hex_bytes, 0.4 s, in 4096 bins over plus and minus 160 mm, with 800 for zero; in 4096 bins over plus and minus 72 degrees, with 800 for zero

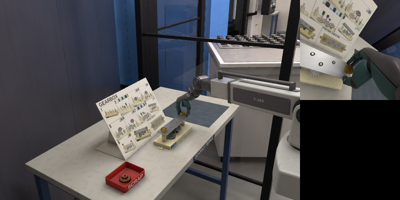R 160 678 1391, 2 100 0, -65 2 76, 37, tips 15 21 122, 24 74 123, 6 74 123, -9 32 78, -18 32 70. Base. Camera 778, -1 39 92, 100 3 0

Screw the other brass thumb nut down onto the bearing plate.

7FE80D7FB7F48032BC990800800800800800800800800800800800800800800800800800800
